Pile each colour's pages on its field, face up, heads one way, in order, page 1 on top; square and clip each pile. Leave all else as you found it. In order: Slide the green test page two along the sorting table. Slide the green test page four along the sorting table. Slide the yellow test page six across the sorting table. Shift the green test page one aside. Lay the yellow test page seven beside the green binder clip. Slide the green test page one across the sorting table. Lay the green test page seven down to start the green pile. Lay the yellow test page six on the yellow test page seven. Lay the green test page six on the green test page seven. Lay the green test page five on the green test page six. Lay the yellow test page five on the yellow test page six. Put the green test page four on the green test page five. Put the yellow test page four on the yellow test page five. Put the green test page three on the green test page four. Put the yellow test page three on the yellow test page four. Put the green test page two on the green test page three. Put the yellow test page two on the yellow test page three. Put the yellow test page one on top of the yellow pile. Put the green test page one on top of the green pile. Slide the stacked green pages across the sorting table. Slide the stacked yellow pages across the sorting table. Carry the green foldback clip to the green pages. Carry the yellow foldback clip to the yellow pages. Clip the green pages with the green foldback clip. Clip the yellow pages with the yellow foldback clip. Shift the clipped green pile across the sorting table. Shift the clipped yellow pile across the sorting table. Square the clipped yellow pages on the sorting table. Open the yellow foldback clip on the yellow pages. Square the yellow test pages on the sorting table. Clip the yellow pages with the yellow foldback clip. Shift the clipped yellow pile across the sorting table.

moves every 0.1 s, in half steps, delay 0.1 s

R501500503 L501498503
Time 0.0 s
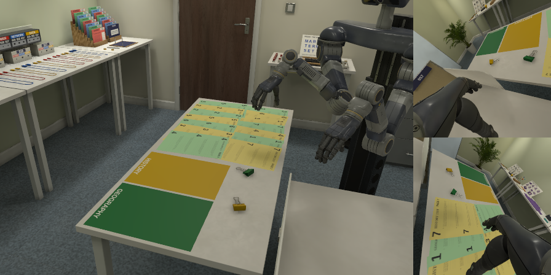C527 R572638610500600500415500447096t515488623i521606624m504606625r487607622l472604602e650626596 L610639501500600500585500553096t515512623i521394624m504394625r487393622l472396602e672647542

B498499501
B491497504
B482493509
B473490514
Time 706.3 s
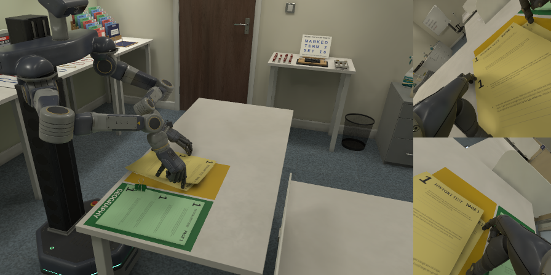C527 R471675507481598508591520464066t515488623i516593627m506544574r491540566l479539560e393603468 L464683569501600505402501518096t516537606i521370607m504370608r488369604l469375583e446637650

R489476500i500511498 L499494502501500498500
Ri499511498 L499488502505498498500
L499488502515496496500t499500500
L500490504524494495500e520478454
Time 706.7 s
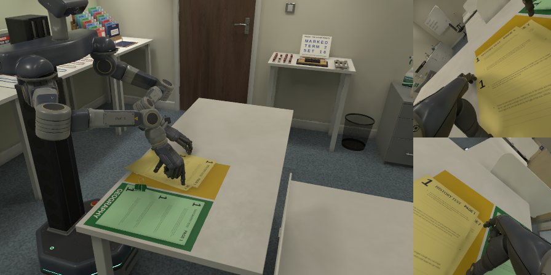C527 R470671507481598508591521464071t515488623i516604624m506544574r491540566l479539560e392600467 L464682570502600508401501517096t516536607i521370607m504370608r488369604l469375583e446636649

L498492504517496497500
R497498501 L499496502505498498500
hold
hold
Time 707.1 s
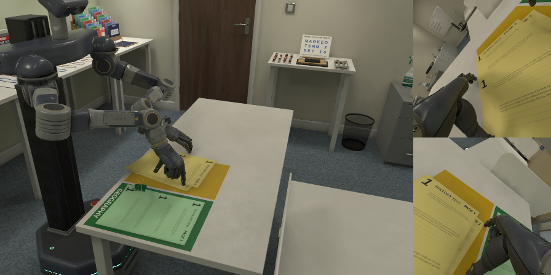C527 R470671507481598508591521464072t515488623i515605624m506544574r491540566l479539560e392600467 L465681571504598518401501515096t515536607i521370607m504370608r488369604l469375583e449633643

hold
hold
hold
L497498501
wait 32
R490510498500498500500 L496508500
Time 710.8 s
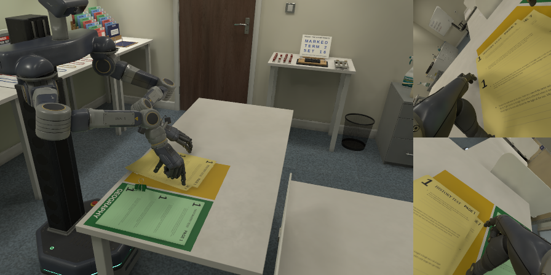C527 R470671507481598508591521464072t515488623i515605624m506544574r491540566l479539560e392600467 L465680571504598518401501515096t515536607i521370607m504370608r488369604l469375583e449633643

R483522495 L494514499503500499500
R485524495500498500500 L494516499
R492518499500498500500 L496514500500500500500
R497514501
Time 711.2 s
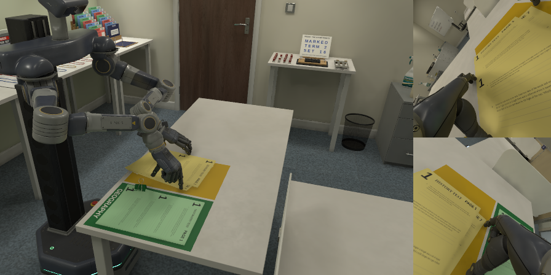C527 R467676506481598508591521465072t515488623i515605624m506544574r491540566l479539560e390602466 L464683570504598519401502515096t514537606i521370607m504370608r488369604l469375583e448634642

R499512502
R499508502 L497506501501502498500t502500500
Ri501501500 L498506499501504498500
hold
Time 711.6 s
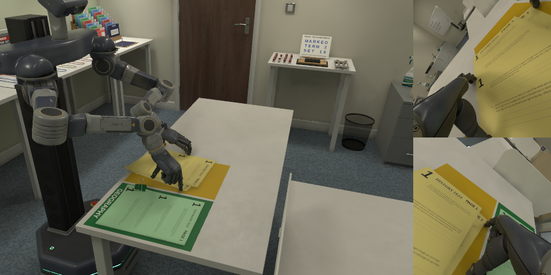C527 R467677506482598507592520465071t515488623i514605624m506544574r491540566l479539560e389603466 L464683570504598519401501515096t514537606i521370607m504370608r488369604l469375583e448635642

Ri501502500 L498504499501504498500i501500500
L498504499500506500500t502499501
L499504497498506499500t502499501
Ri502503499 L499504497499504497500
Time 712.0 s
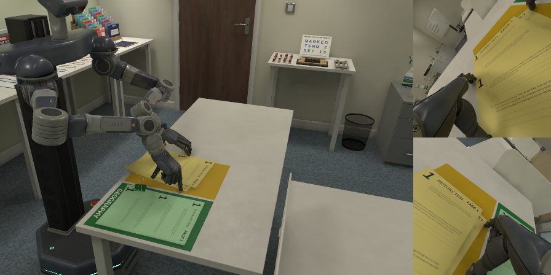C527 R467677506482598507592519465071t515488623i515604624m506544574r491540566l479539560e389603466 L464683570504598519402501518096t515537605i520370607m504370608r488369604l469375583e448634643

L498504499501504498500t502499502
Ri502504499 L496504498501504498500
L496504498501504498500i502501500
Ri502505498 L498506499501504498500
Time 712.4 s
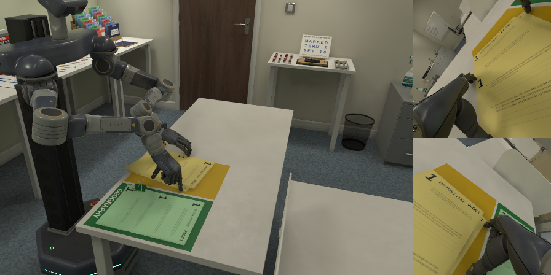C527 R467677506482598507592519465071t515488623i515604624m506544574r491540566l479539560e389603466 L463683569505598519402501521096t515537606i521370607m504370608r488369604l469375583e448634643

L499506497499504497500
L499506497499506497500t503499501i501501500
L498506499
L498506499499504497500
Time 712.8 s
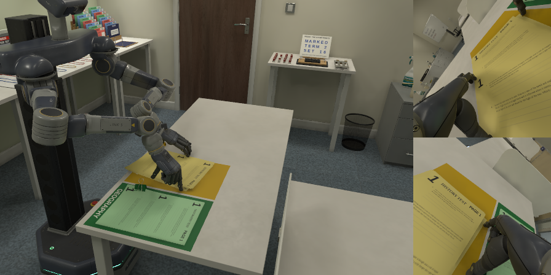C527 R467677506482598507592519465072t515488623i516605624m506544574r491540566l479539560e389603466 L463683568505598518403501524096t515537606i521370606m504370608r488369604l469375583e449634643

Ri501505498 L498504499499504497500t502498502i501501501
L498504499
Lt502498502
Li500501502
hold
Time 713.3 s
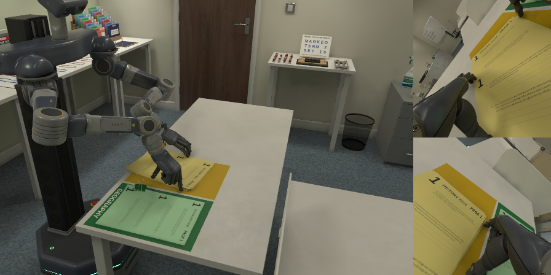C527 R467677506482598507592520465072t515488623i515605624m506544574r491540566l479539560e389603466 L463683568506598518403501526096t515537606i521370607m504370608r488369604l469375583e449634643

Ri501505498
hold
Ri501506498 Li501501501
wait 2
Ri500503499
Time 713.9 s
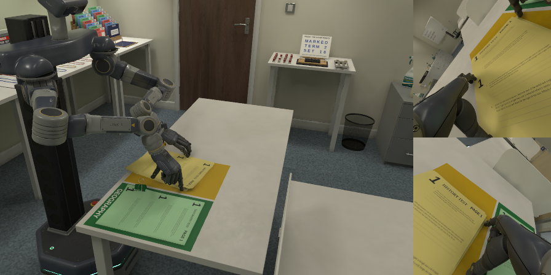C527 R467677506482598507592520465073t515488623i515608623m506544574r491540566l479539560e389603466 L463683568506598518404501526096t515537606i521370607m504370608r488369604l469375583e449634643

Lt502497503
Ri500501499 L499504502500500496500
Ri501500500 L497500501497500492500
Ri501500500 L499498502496500489500i501501500e502496501
Ri501499501 L500498504497496488500i500500499
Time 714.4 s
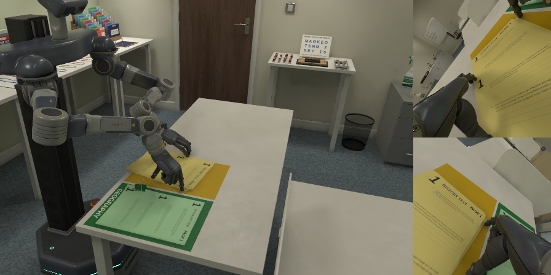C527 R467677506482598507592520465074t515488623i515609622m506544574r491540566l479539560e389604466 L463683568508598517404503526096t515537606i522371608m504370608r488369604l469375583e449634643

L500498509498490490500
Ri501498501 L501502513499484493500i499499499
L502504514500482496500
Ri500498501 L501506512502484501500
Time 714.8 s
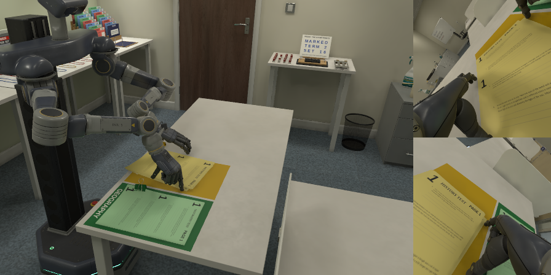C527 R467677506482598507592520465073t515488623i515608623m506544574r491540566l479539560e389604466 L464682569511598516402508519096t515537606i521371607m504370608r488369604l469375583e449634643

L501510507503490503500
Ri500497501 L500512504501496507500
L501510503501498507500
L500508500500500504500
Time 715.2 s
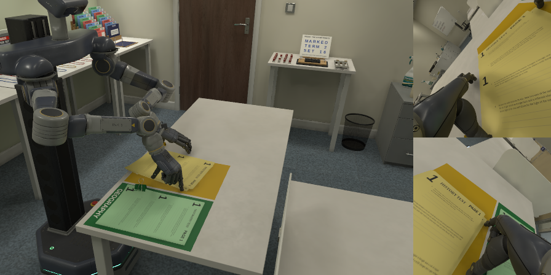C527 R468677506482598507592520465073t515488623i515607623m506544574r491540566l479539560e389604466 L464683571505598518401503512096t515537606i521371607m504370608r488369604l469375583e448635642

L499506497500504500500
Ri501498501 L499504497501506498500t503497503
L499504497501506498500
L497504497499506497500
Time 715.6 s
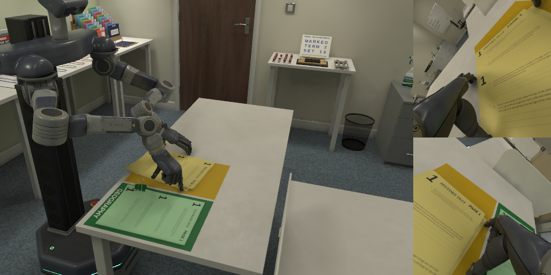C527 R468677506482598507592519465072t515488623i515606624m506544574r491540566l479539560e389604466 L464683570502598519401499514096t515537606i521370607m504370608r488369604l469375583e448635642

L497504497499506497500i501500501
L499504497501506498500t502496503
L499504497501506498500e504492502
Ri500497501 L497504497499506497500t502496502
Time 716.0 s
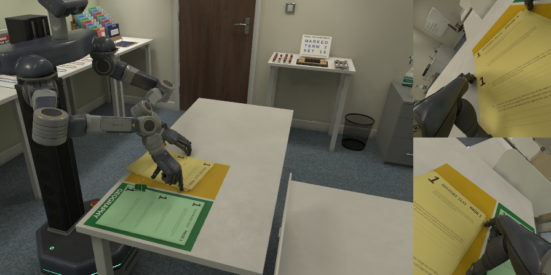C527 R468677506482598507592519465072t515488623i515606623m506544574r491540566l479539560e389604466 L464683570503598519402499519096t515537606i520370607m504370608r488369604l469375583e448635643

L499504497499504497500i502501500
hold
hold
Lt502497502
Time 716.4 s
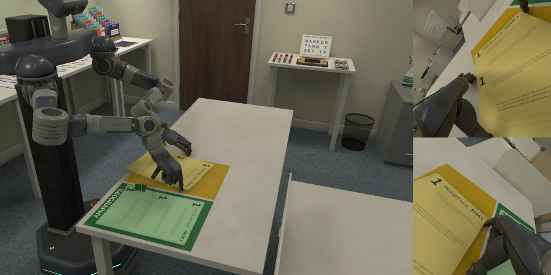C527 R468677506482598507592519465073t515488623i515607623m506544574r491540566l479539560e389603466 L463683569504598519402500521096t515536606i521370606m504370608r488369604l469375583e449634643

Ri501496501 Lt502498502i502501501
hold
Ri501496502
L497504501t501498502
Ri500495502 Li501501501
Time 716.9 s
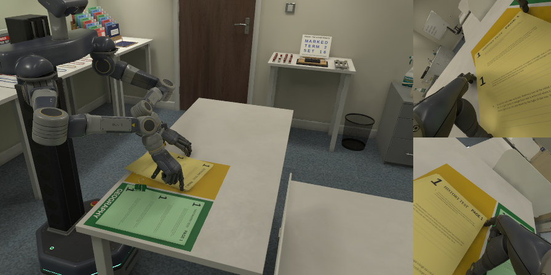C527 R468677506482598507592519465073t515488623i515607623m506544574r491540566l479539560e389603466 L464683569504598518402500521096t515536606i521370607m504370608r488369604l469375583e449634643

Lt501499501
hold
L499502502500500496500
L498500504499496493500
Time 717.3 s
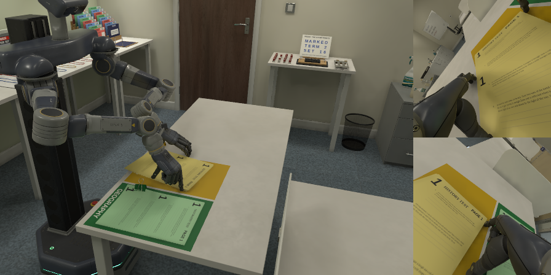C527 R468677506482598507592519465072t515488623i515606624m506544574r491540566l479539560e389603466 L464683569504598518402500521096t515537605i522370607m504370608r488369604l469375583e448634643

L499500506499494493500i500501501
L499498508499492493500i499500500
L499494506499494493500
L498488504500496496500i499499499
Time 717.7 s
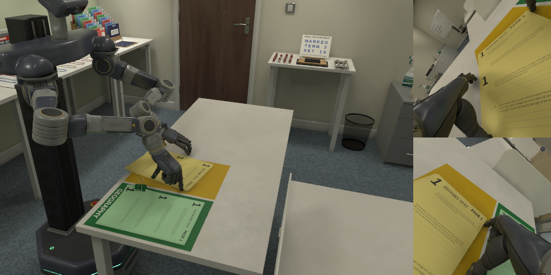C527 R468677506482598507592519465072t515488623i515606624m506544574r491540566l479539560e389603466 L464683570507598518401504517096t515537605i522371608m504370608r488369604l469375583e448635643

R494500499 L498466504
R493492495 L499438502t499500500e513474495
R495470496i501496501 L498430510500502500500t499501500e515468506
R496444500i500499500 L497434523499506502500e509472524
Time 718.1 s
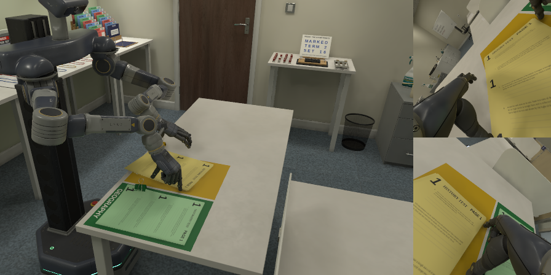C527 R467676505481598507591521465070t515488623i515602625m506544574r491540566l479539560e389603466 L464673570508598518401505516096t516536606i521370607m504370608r488369604l469375583e450632642

R495440517496500498500i500503499 L497446540496516505500e497478560
R493452536495502496500i500505499 L498458558492528508500e480484600
R493472560492506492500 L497464571490534507500e461488623
R489490578490508489500i500501500 L495468575490534507500e444492626
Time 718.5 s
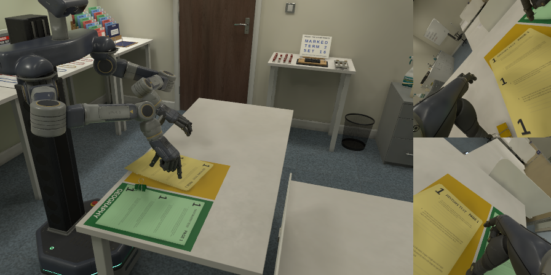C527 R466665510483598505591517463072t515488623i516605624m506544574r491540566l479539560e389597466 L463662580506599513405502531096t515536607i521370607m504370608r488369604l469375583e449627655

R488500587490508489500 L495470575491534509500e429494622
R488500587490508489500 L495470575491534509500e415492613
R487500588488510488500 L495470575490534509500
R486502586488510488500e570502568 L495470575490534507500
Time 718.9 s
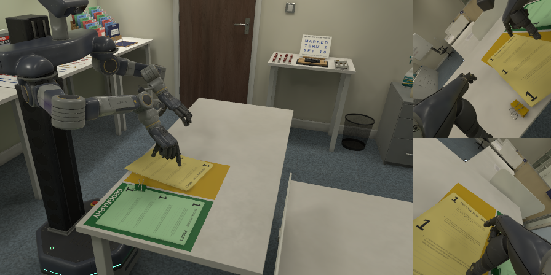C527 R464664528492600498590506457072t515488623i516605624m506544574r491540566l479539560e401595474 L462655596503600504416500555096t515536607i521370607m504370608r488369604l469375583e433625682

R489502559492506492500e546500549 L497478551494522504500
R494500524497502497500 L499490522
L499498502501502503500
hold
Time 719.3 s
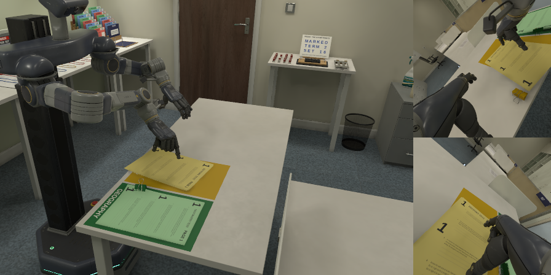C527 R463665539497600493588499453072t515488623i516605624m506544574r491540566l479539560e411595484 L462652605500600500424500566096t515536607i521370607m504370608r488369604l469375583e419624693

L496500498500500500500
hold
hold
hold
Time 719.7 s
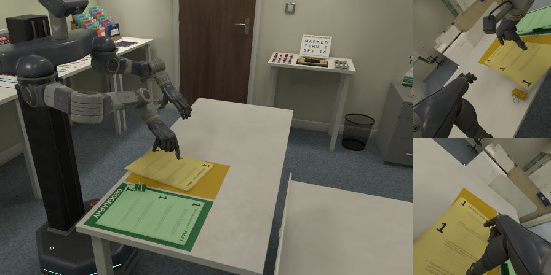C527 R463665539497600493588499453072t515488623i516605624m506544574r491540566l479539560e411595484 L462652605500600500425500566096t515536607i521370607m504370608r488369604l469375583e419625693

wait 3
R498500499 L497500497
hold
L498498499
hold
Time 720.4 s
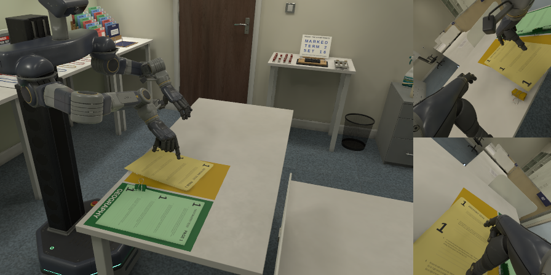C527 R463665539497600493588499453072t515488623i516605624m506544574r491540566l479539560e411595484 L462652605500600500425500566096t515536607i521370607m504370608r488369604l469375583e419625693

hold
R457494498504486506500 L499516469502486496500
R418490499505472513500e456486452 L500530436501472492500
R404490495506468516500e450482454 L499532423500468489500
R405490497506468516500e448484455 L499532423500468489500
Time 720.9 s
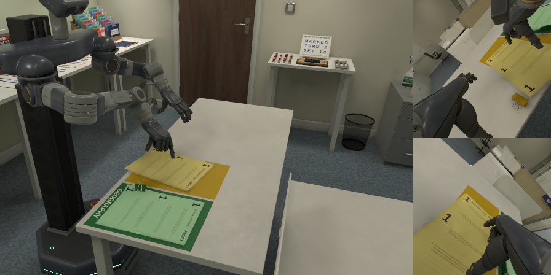C527 R454664539493600494593504463072t515488623i516605624m506544574r491540566l479539560e406594479 L462655598502600501418502557096t515536606i521370607m504370608r488369604l469375583e426626688

R406490500506468516500e446488459 L500534426502468490500
R406492500505468518500e444488462 L502534426502468490500
R406490500505466518500 L501534428500468489500
R404490499505466518500 L499536434500468491500
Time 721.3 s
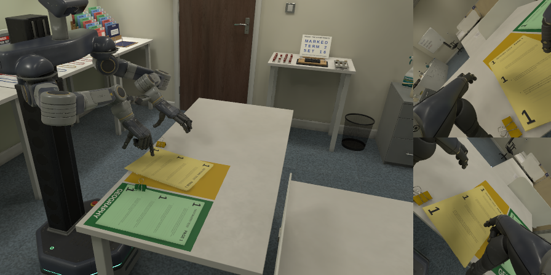C527 R433662538482598496598517487072t515488623i516605624m506544574r491540566l479539560e394590469 L463663582509600504407507536096t515536606i521370607m504370608r488369604l469375583e442630666

R405492502506468516500e440492471 L498540449499476493500
R409496503506470516500 L499548467501486494500
R416506507504472515500 L500552485
R426522509503478512500 L498550495e492514499
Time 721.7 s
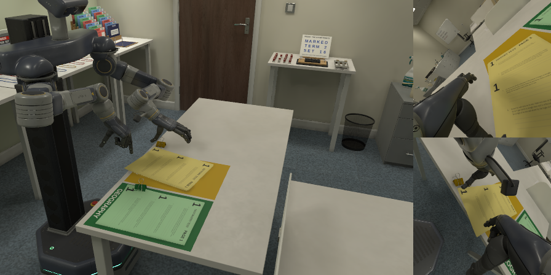C527 R412660538472596494595529512072t515488623i516605624m506544574r491540566l479539560e381589463 L464672570514599506402513518096t515536606i521370607m504370608r488369604l469375583e446636648

R442544514501488507500 L498538499
R451560518 L500522500
R456568520
R462568521500500500500 L499504502
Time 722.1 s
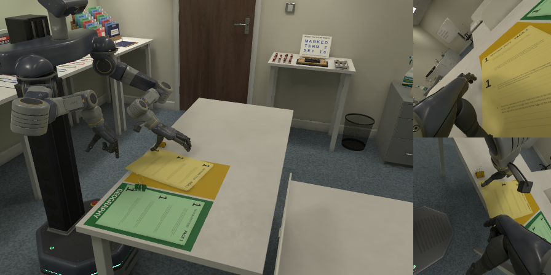C527 R398669540467594492591534523072t515488623i516605624m506544574r491540566l479539560e380596462 L464681569514599506402513518096t515537606i521370607m504370608r488369604l469375583e445639648

R478542514
R493512506
hold
hold
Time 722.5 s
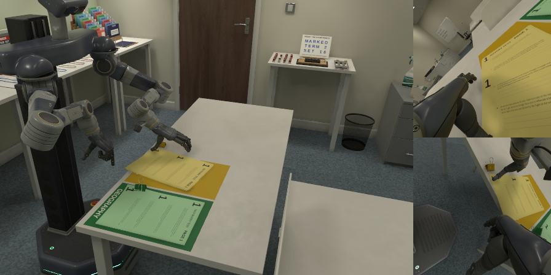C527 R393679543467594492591534523072t515488623i516605624m506544574r491540566l479539560e384606464 L464681569513599506402512518096t515537606i521370607m504370608r488369604l469375583e444639648

Lt501499500
hold
Lt501499501
hold
Lt501498502
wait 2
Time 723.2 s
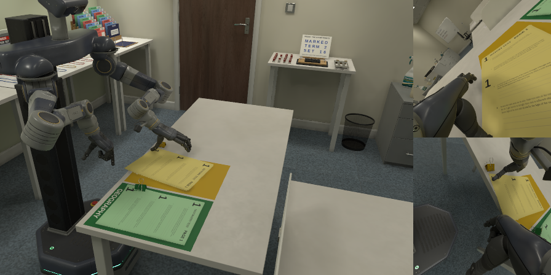C527 R393678543467594492591534523072t515488623i516605624m506544574r491540566l479539560e384606464 L464681569513599506402512518096t515537605i521370607m504370608r488369604l469375583e444639648

hold
Lt501498502
R500500500
hold
R499500502
hold
Lt502497502
R516500494e495482496
R544500480e481464487 Lt502497503
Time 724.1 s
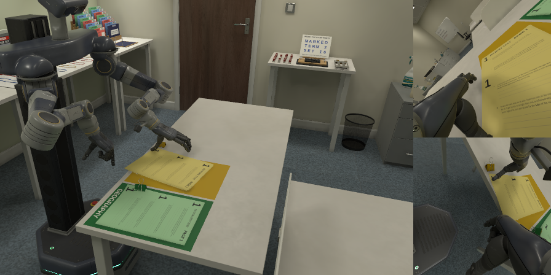C527 R393679543467594492591534523072t515488623i516605624m506544574r491540566l479539560e385606464 L464681569513599506402512518096t515537605i521370607m504370608r488369604l469375583e444639648

R570500465e471454487
R585500457
R571498464
R533498484
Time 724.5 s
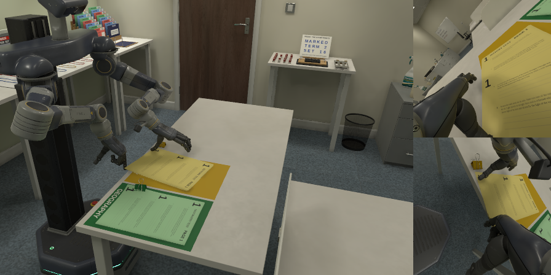C527 R409679535467594492591534523072t515488623i516605624m506544574r491540566l479539560e380597462 L464681569513599506402512518096t515537606i521370607m504370608r488369604l469375583e444639648

R495498502
R469494517 L497502503499498497500
R462478521500500500500
R472452514e498466504
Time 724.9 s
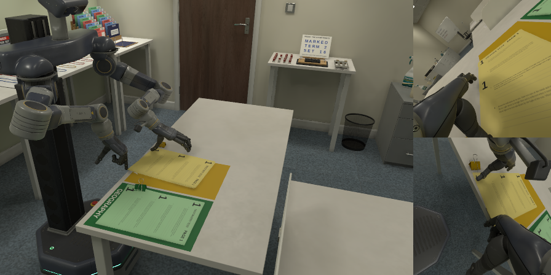C527 R407678536467594492591534523072t515488623i516605624m506544574r491540566l479539560e379597461 L464681569513599506402512517096t515537606i521370607m504370608r488369604l469375583e444639648

R489432506 L499502502
R503424503
R522436501499506497500e493488501
R545460496496520489500e511510500 Lt501497503
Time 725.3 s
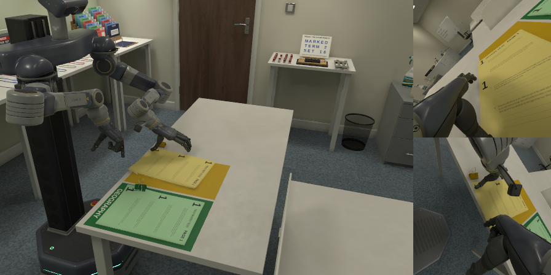C527 R407663537467594492592534522072t515488623i516605624m506544574r491540566l479539560e377587462 L464681569513599506402512517096t515537606i521370607m504370608r488369604l469375583e444639648

R566482494497530483500
R577496495495532482500
R579502494495532482500
R579504494495530481500e548502526
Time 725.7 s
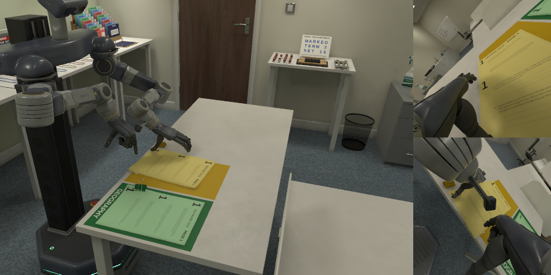C527 R422660536477597495597523500072t515488623i516605624m506544574r491540566l479539560e383589464 L464681569513599506402512517096t515537606i521370607m504370608r488369604l469375583e444639648

R579502494494530480500
R579502494494532480500 Lt501497502
R581502494495532481500
R581504494495532482500e548512530
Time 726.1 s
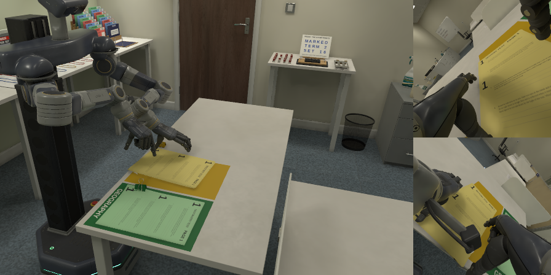C527 R441661534490599495597508476072t515488623i516605624m506544574r491540566l479539560e393590469 L464681569513599506402512517096t515537606i521370607m504370608r488369604l469375583e444639648

R561502496496524485500e538506528
R527500499
R503498499499502497500
hold
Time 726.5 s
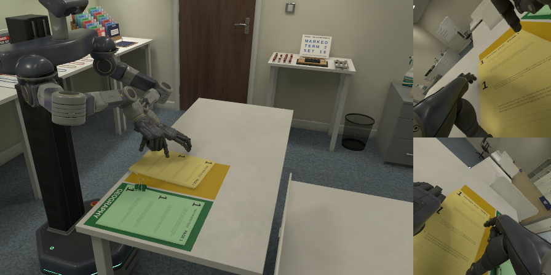C527 R452661533498600494593500463072t515488623i516605624m506544574r491540566l479539560e401592474 L464681569513599506402512517096t515536606i521370607m504370608r488369604l469375583e444639648

hold
hold
Lt500498502
R497500501
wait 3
L497494501
L499480502
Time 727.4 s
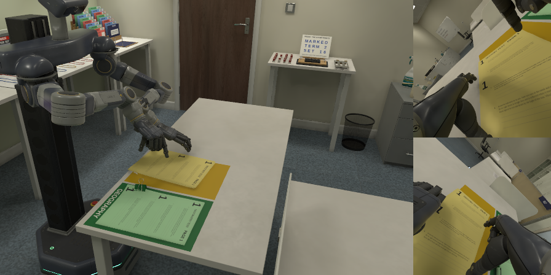C527 R451661533498600494593499463072t515488623i516605624m506544574r491540566l479539560e401592474 L464681569513599506402512517096t515537606i521370607m504370608r488369604l469375583e444639648

L501450507
L502426514500502500500t500501499e515470505
L507428525503506503500e514464522
R503502503 L511442533503512508500e505468537
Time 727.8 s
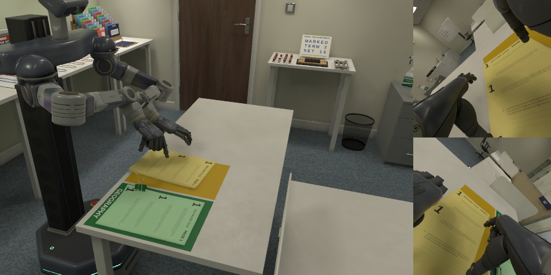C527 R451661533498600494593500463072t515488623i516605624m506544574r491540566l479539560e401592474 L464671571514599506402513517096t515535608i521370607m504370608r488369604l469375583e446636649

R526516509 L517458540504520515500t500501499
R549532517499498502500 L523472547506526520500
R558540521501498503500 L525480553507528523500
R556542521501498503500e535524535 L527482553507528523500
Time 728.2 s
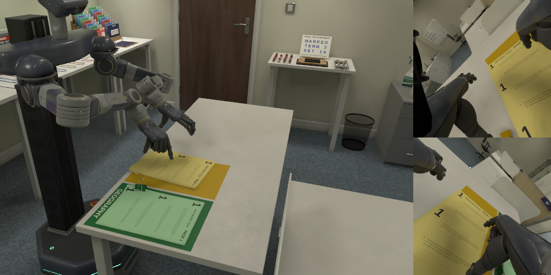C527 R457665535497600494593500463072t515488623i516605624m506544574r491540566l479539560e404595477 L468661580504600508405501531096t515536606i521370607m504370608r488369604l469375583e446630660

R542544514 L525482553506528520500
R525544509500498500500 L522482554506530520500
R509538504 L523484552508530521500
R500530500 L526484551508528521500
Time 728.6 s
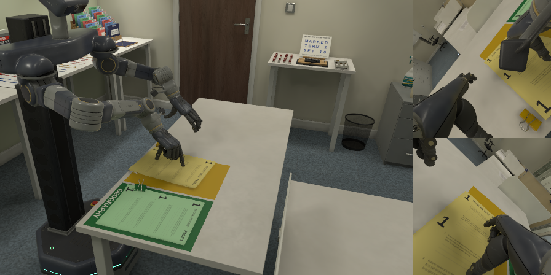C527 R467675539495600494593502464072t515488623i516605624m506544574r491540566l479539560e410601483 L473658592490598514416484551096t515536606i521370607m504370608r488369604l469375583e441625672

R498522499 L524482550507528523500
R497516501 L520484548508528521500
R489512506500498500500e503504503 L513490530505518513500
R477510512501496503500e502498501 Le504492502
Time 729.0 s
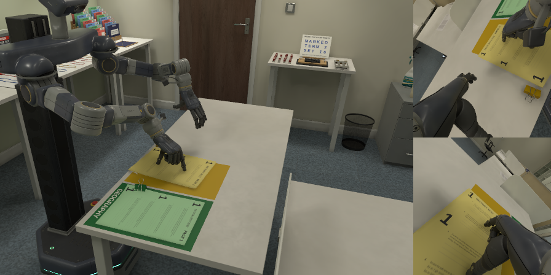C527 R468679539497600494594501465072t515488623i515607623m506544574r491540566l479539560e410605484 L478654603478595523433468566096t515536606i521370607m504370608r488369604l469375583e440621675

R470510518501494503500
R464510521501492503500i501497501
R461510524501492503500t502498500
R461510524499492502500i502496502
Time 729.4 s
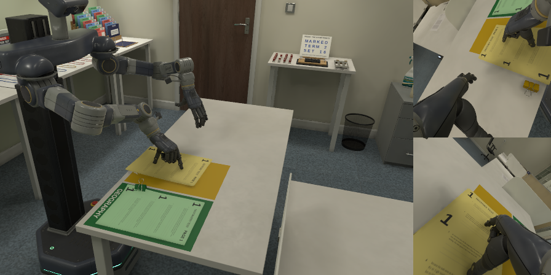C527 R463679542497600494595501469072t514489623i514608623m506544574r491540566l479539560e411604484 L479654605476594525435466568096t515536606i521370607m504370608r488369604l469375583e440620676

R465508520501492503500t503498500i502496502
R471508516501494503500i502496502e503500503
R481500509i502495502
R490490502t502498499
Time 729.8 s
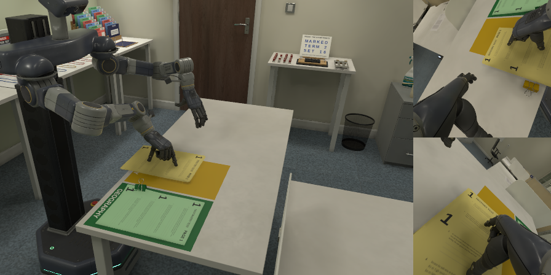C527 R457679547497600493596501474072t515489623i515608623m506544574r491540566l479539560e411604485 L479654605476594525435466568096t515536606i521370607m504370608r488369604l469375583e440620676

R496476500i501495502
R496460498t499500500i500499500
R496446489502498501500i499502499e487466485 Le501502498
R497442477501494503500t499501501i499503499e476458474
